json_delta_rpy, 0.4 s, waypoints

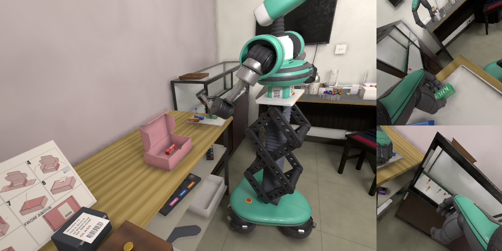R 353 -313 114, 10 1 -100, 99 13 10, 40, tips 15 19 124, 21 74 125, 4 74 125, -13 74 122, -27 77 109. L 432 27 27, -1 0 -100, -8 100 0, 18, tips 16 -30 124, 21 -64 125, 4 -63 125, -13 -62 122, -27 -60 110. Base. Camera -314 1124 563, 61 -67 -41, -76 -64 -10

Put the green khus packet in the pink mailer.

{"right": {"position": {"x": -0.3, "y": 0.1, "z": 0.1}, "grip": 0.41, "thumb": {"thumb_x": -0.2, "thumb_y": -0.3, "thumb_z": 0.0}, "index": {"index_x": 0.0, "index_y": 0.1, "index_z": 0.0}, "middle": {"middle_x": 0.0, "middle_y": 0.1, "middle_z": 0.0}, "little": {"little_x": -0.1, "little_y": 0.1, "little_z": 0.0}}, "left": {"position": {"x": -15.4, "y": 43.3, "z": 49.5}, "rotation": {"roll": 0.1, "pitch": -1.0, "yaw": 7.9}, "grip": 0.04, "thumb": {"thumb_x": -0.8, "thumb_y": -11.0, "thumb_z": -3.0}, "index": {"index_x": -0.3, "index_y": 6.4, "index_z": -1.8}, "middle": {"middle_x": 0.1, "middle_y": 1.8, "middle_z": -1.1}, "ring": {"ring_x": 0.1, "ring_y": 1.6, "ring_z": -0.1}, "little": {"little_x": 0.0, "little_y": 0.1, "little_z": 0.0}}, "base": {"forward": 0.1, "left": 0.0, "turn_left": 0.0}}
